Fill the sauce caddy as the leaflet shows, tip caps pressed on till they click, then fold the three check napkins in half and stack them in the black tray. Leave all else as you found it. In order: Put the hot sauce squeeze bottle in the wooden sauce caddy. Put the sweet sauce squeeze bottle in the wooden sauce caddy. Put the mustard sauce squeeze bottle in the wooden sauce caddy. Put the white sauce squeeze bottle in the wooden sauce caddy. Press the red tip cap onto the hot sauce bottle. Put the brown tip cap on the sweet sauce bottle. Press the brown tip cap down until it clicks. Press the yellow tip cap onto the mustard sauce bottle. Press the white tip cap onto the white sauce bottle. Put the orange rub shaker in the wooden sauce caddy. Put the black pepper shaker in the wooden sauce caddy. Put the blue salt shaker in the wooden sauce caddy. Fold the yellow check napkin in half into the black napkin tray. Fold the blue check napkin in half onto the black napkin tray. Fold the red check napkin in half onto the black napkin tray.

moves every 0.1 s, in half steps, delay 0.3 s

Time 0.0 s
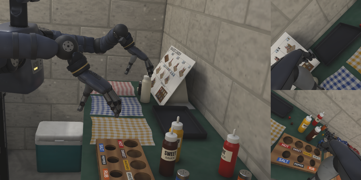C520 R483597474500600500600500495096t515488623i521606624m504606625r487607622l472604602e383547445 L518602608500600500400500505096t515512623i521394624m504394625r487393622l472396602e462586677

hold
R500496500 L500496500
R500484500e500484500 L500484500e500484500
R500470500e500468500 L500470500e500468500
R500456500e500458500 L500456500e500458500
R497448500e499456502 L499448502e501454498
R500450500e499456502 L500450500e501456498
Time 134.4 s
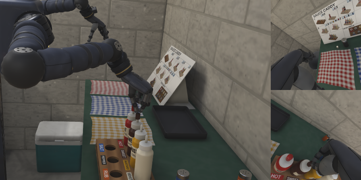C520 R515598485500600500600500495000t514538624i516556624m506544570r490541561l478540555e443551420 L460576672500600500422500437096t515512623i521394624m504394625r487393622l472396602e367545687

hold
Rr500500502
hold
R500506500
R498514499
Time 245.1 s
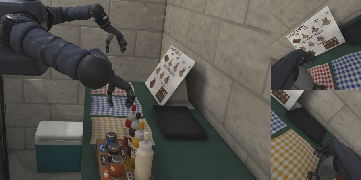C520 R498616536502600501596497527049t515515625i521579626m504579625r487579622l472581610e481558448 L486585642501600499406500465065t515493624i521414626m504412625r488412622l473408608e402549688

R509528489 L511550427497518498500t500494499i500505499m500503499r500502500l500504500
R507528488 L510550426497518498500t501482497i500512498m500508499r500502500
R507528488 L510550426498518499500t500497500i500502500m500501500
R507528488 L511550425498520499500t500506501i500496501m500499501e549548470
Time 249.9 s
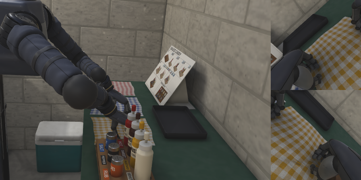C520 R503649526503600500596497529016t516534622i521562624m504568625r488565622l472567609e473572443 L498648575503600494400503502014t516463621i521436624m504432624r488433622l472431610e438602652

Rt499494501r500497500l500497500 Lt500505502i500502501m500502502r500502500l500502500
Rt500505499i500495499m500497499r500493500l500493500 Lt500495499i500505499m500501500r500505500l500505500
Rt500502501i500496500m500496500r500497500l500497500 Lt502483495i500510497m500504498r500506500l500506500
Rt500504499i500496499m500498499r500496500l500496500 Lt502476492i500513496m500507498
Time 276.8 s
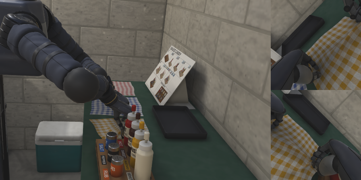C520 R503638526503600500596497529000t515545622i522556625m504555624r487551622l472553610e473566441 L499648572501600500400501506000t515457625i515436626m506456574r490460566l479461560e441602649

Lt501494498i502513497l501500497
Lm500500497r500500497
Lm500500497r500500497l501499497
Lm500500497r500500497
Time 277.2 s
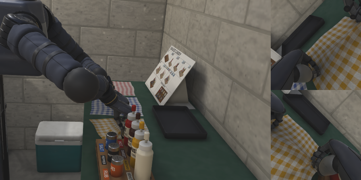C520 R503638526503600500596497529000t515545622i522556625m504555624r487551622l472553610e473566441 L499648572501600500400501506000t516453623i516439626m506456573r490460565l478461559e441602649

Lm500500497r500500497l500500498
Lm500500497r500499497l500500498
Lm500500497l500500498
Lm500500497l500499498
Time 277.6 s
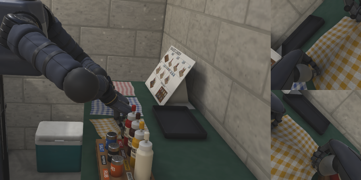C520 R503638526503600500596497529000t515545622i522556625m504555624r487551622l472553610e473566441 L499648572501600500400501506000t516452624i516441626m506456569r490460561l479460555e441602649

L500500500500500500500m500499498r500499499
hold
Lr499499499
Lt500495498
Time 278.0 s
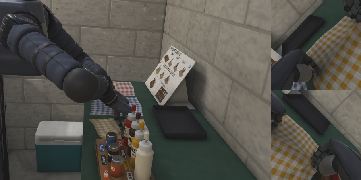C520 R503638526503600500596497529000t515545622i522556625m504555624r487551622l472553610e473566441 L499648572501600500400501506000t516452624i516441626m506456565r490459558l479459553e441602649

hold
Lt500494498i501509497
L500494500t501485494i503517493m500500501r500500501l500500501
L500488500t502479491i504523490
L499488502500500497500t501489495i502515494m500500502r500500502
L496494502t500512501i499496499m500501505l501501504
L496498502500500497500t500530501i499479500m500501507r501503504l500500504
Lt500532501i499475501m500501506r501503504l501501505
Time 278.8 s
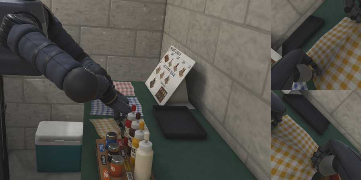C520 R503638526503600500596497529000t515545622i522556625m504555624r487551622l472553610e473566441 L499647572501600500400501506000t515452624i517443625m506455565r490458558l478459553e442602649

Lt499525500r500502504l501501503
Lt500512499m500500502l501501502
Li500499499
Lr500499501
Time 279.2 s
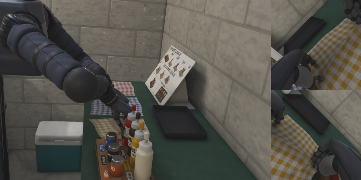C520 R503637526503600500596497529000t515545622i522556625m504555624r487551622l472553610e473566441 L498646572503600500400503506020t515476625i515425626m506456572r490461562l478460557e441602649

Lr500499501
L500502500r500499501
L500506500r500499501
L498508499
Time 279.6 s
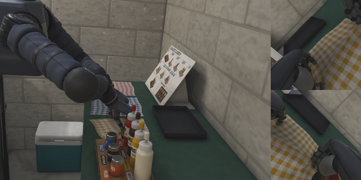C520 R503638526503600500596497529000t515545622i522556625m504555624r487551622l472553610e473566441 L498646572503600500400503506035t515488624i515419625m506456574r490461565l479461559e441602649

L498506499
L500506500
L500506500
L500506500
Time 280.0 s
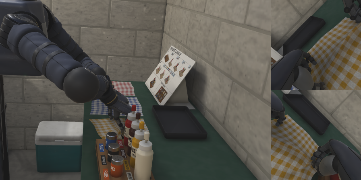C520 R503638526503600500596497529000t515545622i522556625m504555624r487551622l472553610e473566441 L498647572503600500400503506035t515488624i515419625m506456574r490460566l479461559e441602649

L500506500
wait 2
Lt501498500i500502500
Lt501495500i500505500
Lt501488499i501511499m500500497r500500498l500500498
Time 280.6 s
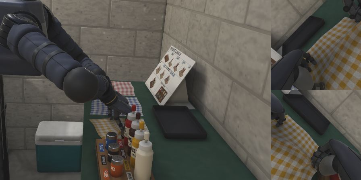C520 R503637526503600500596497529000t515545622i522556625m504555624r487551622l472553610e473566441 L498648572503600499400503506035t514488624i515419625m506456574r490460566l479461559e440603649

Lt502480498i502518498r500500497
Lt503472495i503523495m500500497r500500497l501500497
L503506502501500498500t501502501i499492502m500500503r500500502l500500502
Lt499514502i498484503m500500502r500500502l500500502
Lt499519503m500500502r500500502
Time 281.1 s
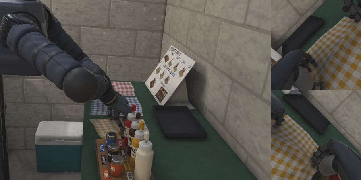C520 R503637526503600500596497529000t515545622i522556625m504555624r487551622l472553610e473566441 L498648572503600499400503506023t515482624i516431624m506456572r490460564l479461558e440603649

Lt498517502i499494500m500500501r500500501l500500501
Lt499516501
Lt499515501
Lt499514500
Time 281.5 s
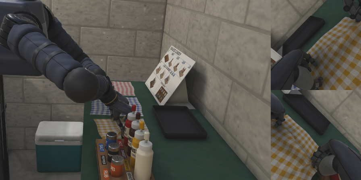C520 R503638526503600500596497529000t515545622i522556625m504555624r487551622l472553610e473566441 L499648572503600500400503506020t516476624i515424626m506456573r490460565l479461559e440603649

Lt499511500i500501500
hold
Lt500500501i500503500
Lt501491499i501508499m500500498r500500498l500500498
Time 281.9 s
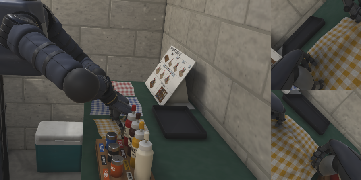C520 R503638526503600500596497529000t515545622i522556625m504555624r487551622l472553610e473566441 L499648572503600500400503506027t515482624i515423625m506457574r490460566l479461560e441603649

Lt501483497i501515497m500500497r500500497l501500497
Lt503474494i503522494m500500497
Lt500501501i499494501m500500502r500500502l500500502
Lt499513503m500500502r500500502l500500502
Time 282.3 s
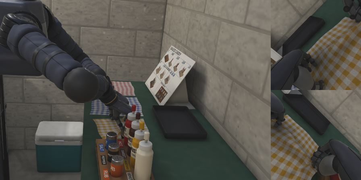C520 R503637526503600500596497529000t515545622i522556625m504555624r487551622l472553610e473566441 L498648572503600500400503506024t515481624i515427625m506457574r490460566l479461559e440603649

Lt499518503m500500502
Lt499516502m500500501r500500501l500500501
Lt499515502
Lt499514502
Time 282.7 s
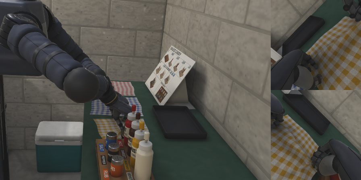C520 R503638526503600500596497529000t515545622i522556625m504555624r487551622l472553610e473566441 L499649572503600500400503506010t516469623i516432625m507457573r490460565l479461559e440603649

L500500500500500500500t499514502
Lt500514501i500498501
Lt500512501i500497501
Lt500510500i500496501
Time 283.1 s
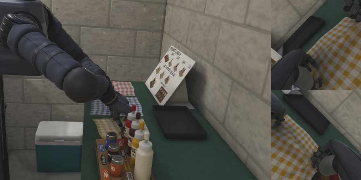C520 R503638526503600500596497529000t515545622i522556625m504555624r487551622l472553610e473566441 L499648572504600500400504506019t515476624i515428625m507457574r490460566l479461560e440603649

Lt500506500i499495501
Lt500503500
Lt500499500
Lt500498500
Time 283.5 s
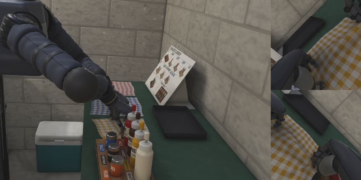C520 R503637526503600500596497529000t515545622i522556625m504555624r487551622l472553610e473566441 L499648572504600500400504506028t515486625i515429625m507457574r490460566l479461560e441603649

Lt501496500i500495500
R498506499 L502500501t501495500
R496514499 L502498501t501494500
R493518499 L502494501t500495500
R493520499 L500490500
